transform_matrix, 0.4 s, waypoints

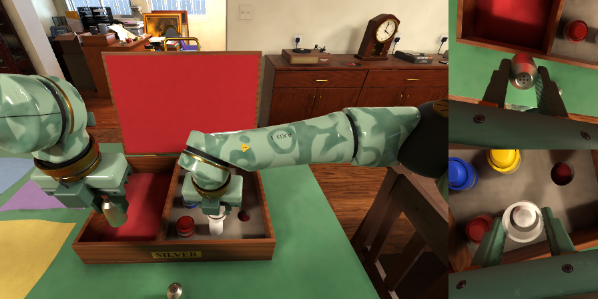R 519 19 111, 30 -3 -95, -10 -100 0, 43. L 451 203 203, 21 0 -98, 0 -100 0, 30. Base. Head 0 35. Camera 199 0 507, 81 0 -58, 0 -100 0
right matrix: 0.949 -0.096 0.301 0.519 -0.092 -0.995 -0.030 0.019 0.302 0.001 -0.953 0.111; gripper: 0.043
left matrix: 0.978 0.000 0.208 0.451 0.000 -1.000 0.002 0.203 0.208 -0.002 -0.978 0.203; gripper: 0.030
base: 0.000 0.000 0.000
head: 0.000 0.619

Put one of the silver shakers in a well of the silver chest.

right matrix: 0.949 -0.096 0.301 0.517 -0.091 -0.995 -0.029 0.020 0.302 0.000 -0.953 0.087; gripper: 0.035
left gripper: 0.022
